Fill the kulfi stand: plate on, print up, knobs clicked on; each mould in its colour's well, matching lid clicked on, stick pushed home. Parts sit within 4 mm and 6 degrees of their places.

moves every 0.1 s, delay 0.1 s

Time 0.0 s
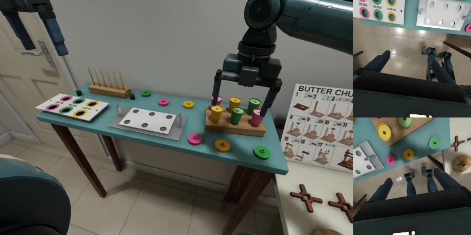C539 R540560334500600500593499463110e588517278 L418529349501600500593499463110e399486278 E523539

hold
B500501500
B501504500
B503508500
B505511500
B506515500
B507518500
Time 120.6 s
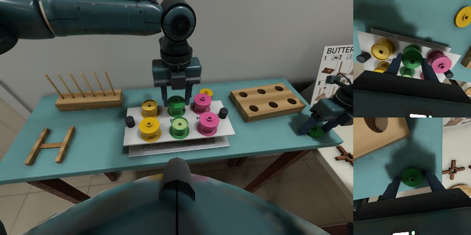C550 R610604324500600499599500513068e634536254 L500580331500600499599500513051e428517309 E500550

hold
hold
R500500500500499500460 L500501499500500500511
R500500500500499500460
R500500500500500500460 L500501500
R500500500500500500460
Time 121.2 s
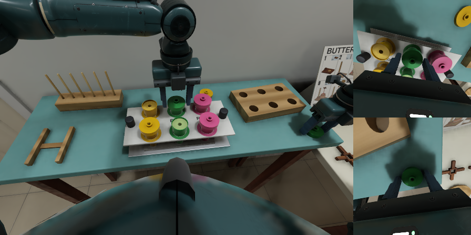C550 R610604324500600499599500514058e634536254 L500581331500600500599500513062e428517309 E500550

R500500500500500500490
R500500500500500500490
R500499500500500500490 L500498500
R497492500 L500490500
R491484499 L497481501
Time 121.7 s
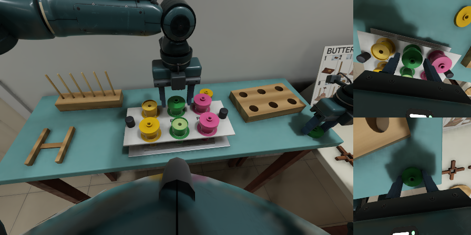C550 R610603324500600499599500514051e634536254 L500580331500600499599500513062e428517309 E500550

R478477498 L484476504
R464474496 L469475508
R456475496 L456480511e466492487
R454478496e495491519 L450485512e463495484
R454480496e493489522 L448488513500501501500e463499483
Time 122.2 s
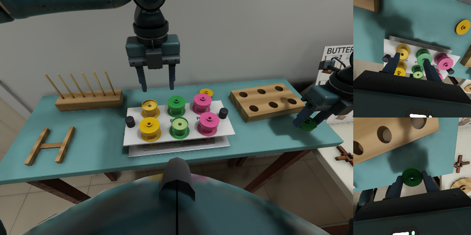C550 R593590322500600500599500514051e633534258 L484568335500600499599500513062e418513305 E500550

R453481495e491490525 L448491513e466502483
R452483495e488490528 L447493513e467503482
R452483495e486488530 L446494514e469504481
R452484495 L447495514e473505482
R452485495 L448496513e476506482
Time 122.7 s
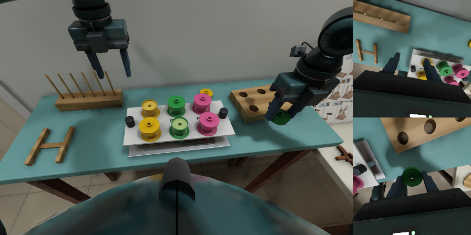C550 R567580319501600500599500514051e627528272 L455563342500600499599500512062e399514294 E500550

R451486495 L447497513e478506482
R451486495 L446498514501501500500e481506484
R451487495 L446500514e484506486
R451489495 L448502513e487506488
R450490496500500500500 L450505513500500501500e490506491
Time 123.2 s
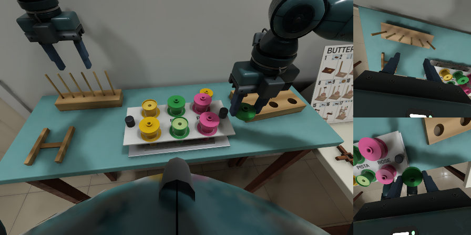C550 R539572316500600500599500514051e612520290 L425562349500600500599500512062e387517285 E500550

R450491496 L455508511e492506492
R450493495 L468510508
R451495495 L483510504
R454500496 L494507502
R460506496
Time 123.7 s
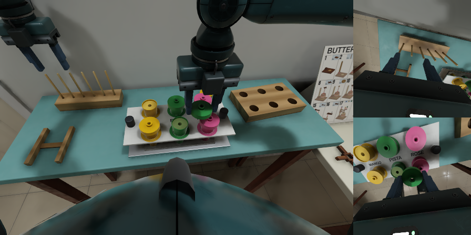C550 R512568313501600500599499514051e589513305 L407567353499600500599501511062e383520282 E500550

R474510497
R488511498 L501500500
R496507500
R499503500
hold
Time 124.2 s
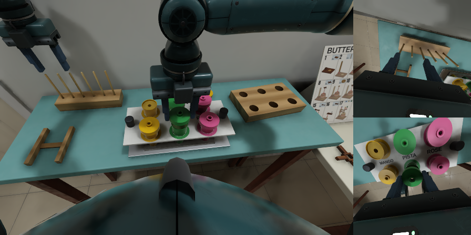C550 R502573312500600500599500514051e577515309 L407567353499600500599501512062e383521282 E500550

hold
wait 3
R501505501
R501510501e502501500
R501511501
R501510500
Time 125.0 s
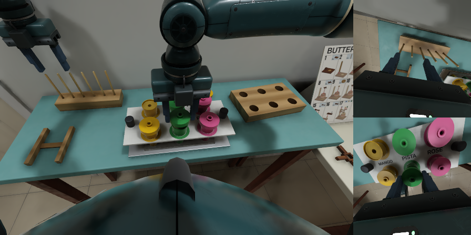C550 R502575312500600500599500514051e577515309 L407567353499600500599501511062e383521282 E500550

R500509500
R500508500
R500508500
R500509500
R500510500
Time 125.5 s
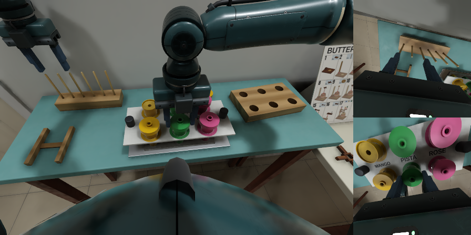C550 R502580312500600500599500514051e577517310 L407567353499600500599501512062e383521282 E500550

R500512500
R501513500
R501512500
R501507500
R501501500
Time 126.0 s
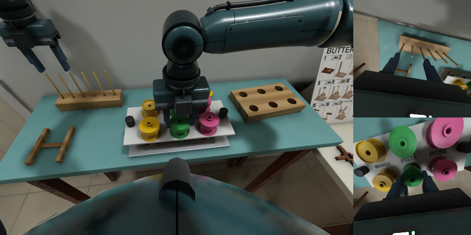C550 R502581312500600501599500514051e577518310 L407567353499600500599501512062e383521282 E500550

hold
R501500499
hold
hold
R500500500499500500517
hold
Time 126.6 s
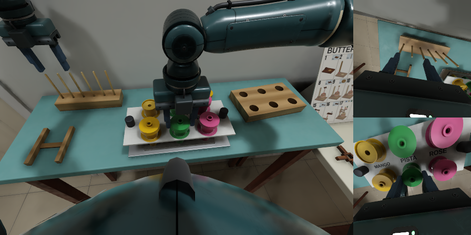C550 R502580312500600500599500514051e577518310 L407567353499600500599501512062e383521282 E500550

hold
hold
R500499500
R500490500
R501481503
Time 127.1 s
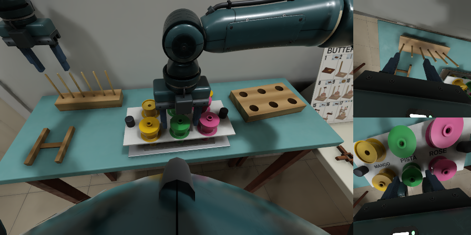C550 R502580312500600499599500514068e577518310 L407567353499600500599501511062e383521282 E500550

R507478515
R514479529
R520488540e512499496
R523497547e510502497
R524505549
